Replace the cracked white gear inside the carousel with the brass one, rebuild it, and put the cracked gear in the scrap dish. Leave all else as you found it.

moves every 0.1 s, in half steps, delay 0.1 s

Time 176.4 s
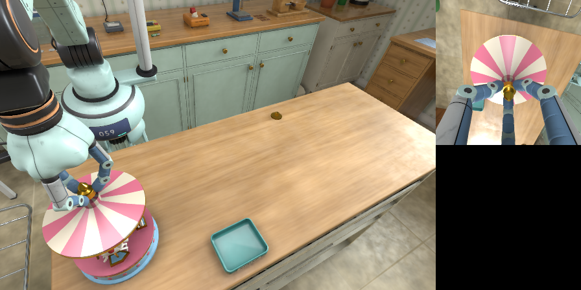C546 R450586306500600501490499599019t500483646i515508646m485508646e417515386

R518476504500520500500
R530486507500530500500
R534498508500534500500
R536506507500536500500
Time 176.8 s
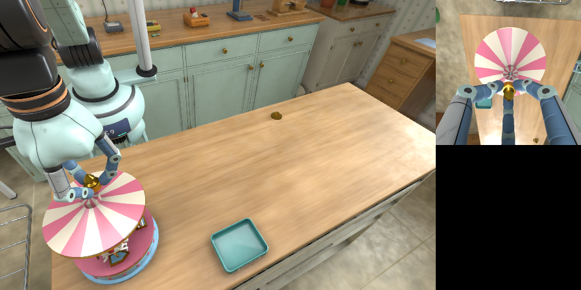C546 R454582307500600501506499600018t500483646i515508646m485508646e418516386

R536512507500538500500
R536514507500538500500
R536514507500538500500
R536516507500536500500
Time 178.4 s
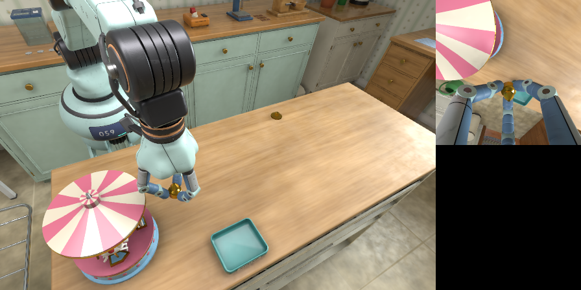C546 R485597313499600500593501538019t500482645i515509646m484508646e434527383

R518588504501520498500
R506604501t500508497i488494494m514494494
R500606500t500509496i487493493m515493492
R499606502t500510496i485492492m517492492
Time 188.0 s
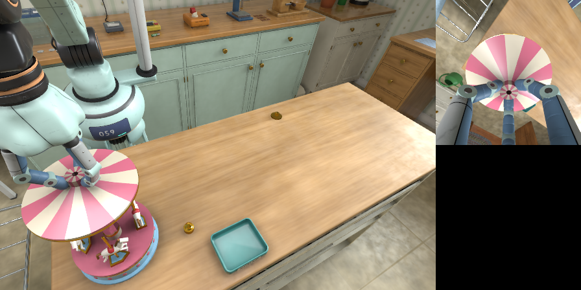C546 R450576306499600501579500561023t500481647i517510646m483510647e417515386

R534478552498508499500
R547474573498510499500
R554484587500512500500
R556504588501512498500
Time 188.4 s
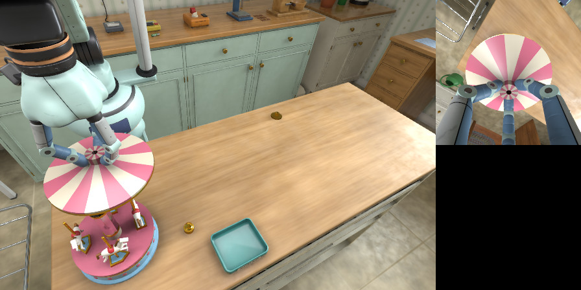C546 R457572317499600500583501556023t500481647i518510646m484510647e417509394

R555530585501512498500
R549550578501510498500
R544566569501510498500
R540576563500510500500
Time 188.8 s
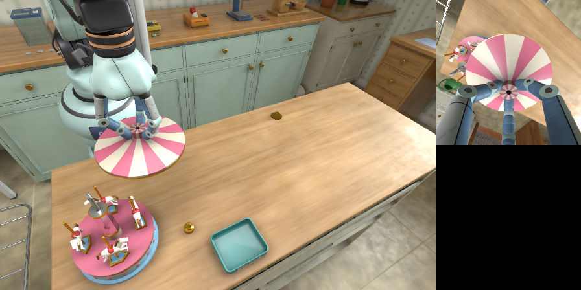C546 R468578335500600500587501549023t500481647i518510646m484510647e417504405

R535584555500508500500
R530590546501506498500
R521598533
R510604517
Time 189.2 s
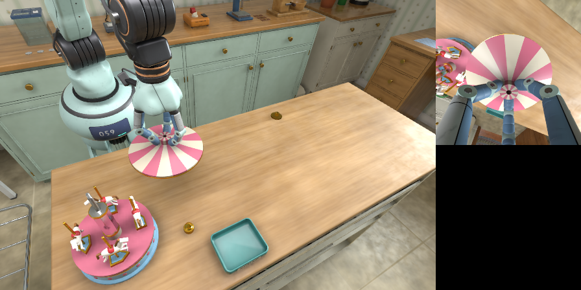C546 R476596347500600499590501543023t500481647i518510646m484510647e420504407

R504604506
R501604503
R500588500
R498570499500502500500
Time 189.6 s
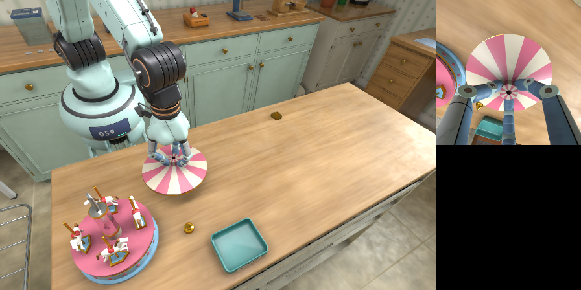C546 R478619350500600500590500543023t500481647i518510646m484510647e426509401

R497544501
R500522500
R500510500
hold
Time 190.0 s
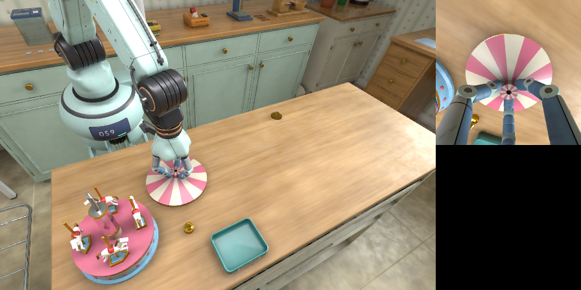C546 R478630350500600500591500542023t500481647i518510646m484510647e430512398

Ri483490491m517489491
hold
Rt500511495i487493493m513491493
Rt500504498i495497498m504497498
Rt500499500i501500500m499501500
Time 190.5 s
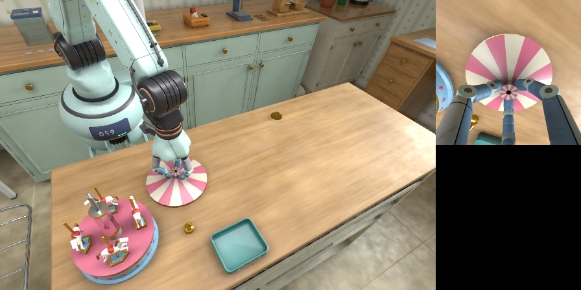C546 R478630350500600500591500542023t500481647i518510646m483510647e430512397

Rt500497500i503501500m497502500
Rt500495500i504502500m496502500
Rt500488499i510506500m490505499
Rt500490500i511507501m492504500
Rt500494500i505503501
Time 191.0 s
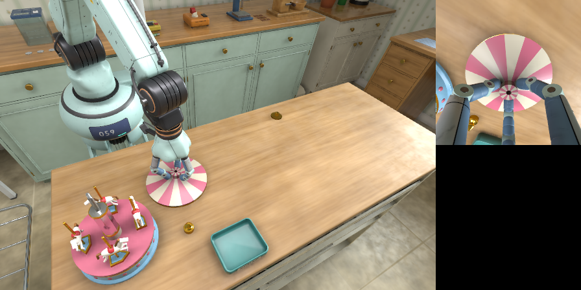C546 R478631350500600500591500542035t500474647i522512646m479513647e430513397

Rt500499500
Ri498499500
hold
hold
R497486497500502500500
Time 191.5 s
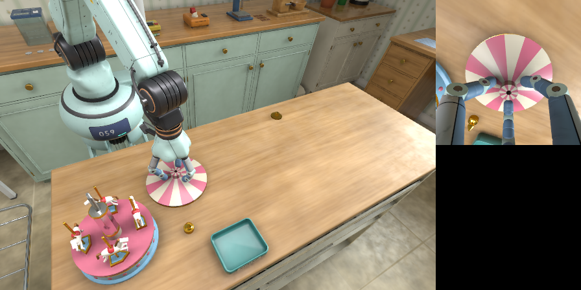C546 R478630350500600500591500542046t500469647i527515647m473516647e430513397

R492468488500506500500
R481448470500516500500
R469434451500526500500
R463428440500532500500
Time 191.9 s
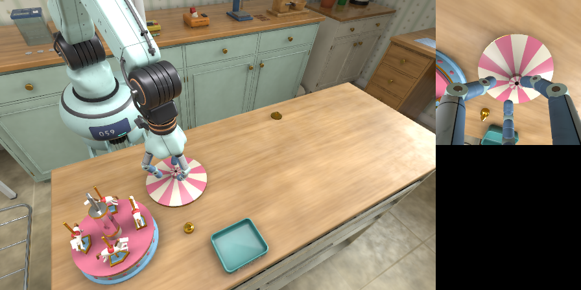C546 R475622345500600500594500534046t500469647i527515647m473516647e427511398

R458428436500536500500
R457428433500536500500
R459428434500536500500
R460430437502536501500
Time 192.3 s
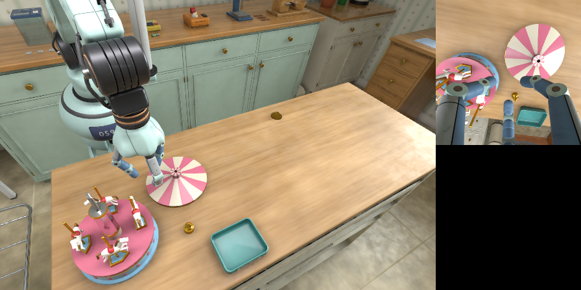C546 R466606331500600500600500509046t500469647i527515647m473516647e421509398

R458428436502536501500
R457428433499536502500
R458432436499536502500
R463446440500534500500
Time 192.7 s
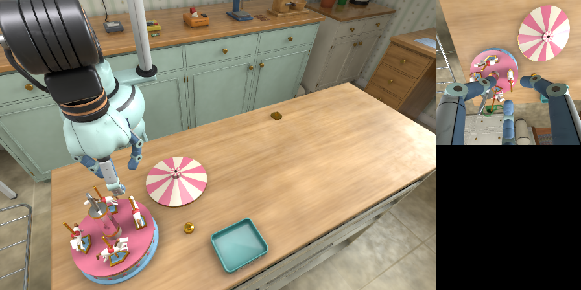C546 R456590317500600500598500481046t500469647i527515647m473516647e418510394

R467466446500530500500
R476504461500522500500
R484538476499514502500
R493548490
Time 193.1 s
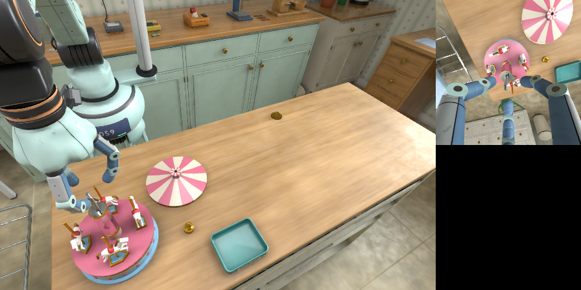C546 R450587307500600501593500462046t500469647i527515647m473516647e417515387

R499540497
R500522500
hold
hold
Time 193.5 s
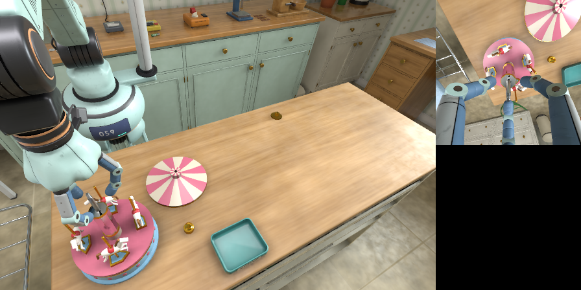C546 R449593306499600501592501461046t500469647i527515647m473516647e417516385

R502512501499500497500
R503528499
R500542500
R500546500
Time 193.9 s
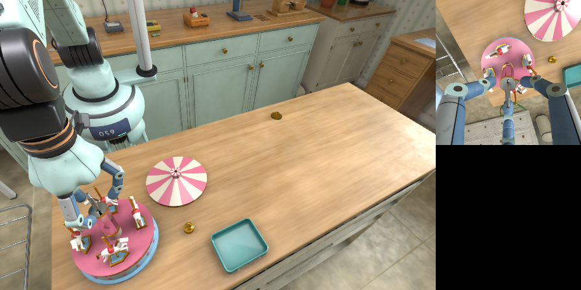C546 R450597306500600500592500461046t500469647i527515647m473516647e417516385

R500538500
R500524500
R500510500
hold
